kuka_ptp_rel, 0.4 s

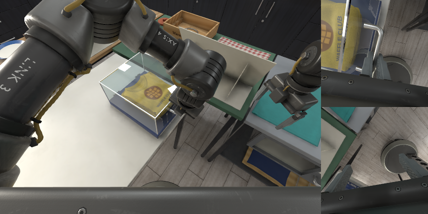R joints 125 57 -123 134 -75 11 59, 387 -364 201, 0 0 -100, -97 -25 0, 108. L joints 107 -20 -115 99 -67 -5 -10, 444 -85 119, 32 2 -95, -59 -78 -22, 10. Torso joints 735. Base. Head 0 56. Camera 122 -1 619, 56 0 -83, 0 -100 0

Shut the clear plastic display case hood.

R: PTP_REL {A1 -0.03, A2 -0.03, A3 0.00, A4 -0.07, A5 0.01, A6 0.01, A7 -0.04}
L: PTP_REL {A1 -0.95, A2 -0.73, A3 -0.75, A4 -1.06, A5 0.18, A6 -0.22, A7 -0.45}
L: GRIP(7.0)
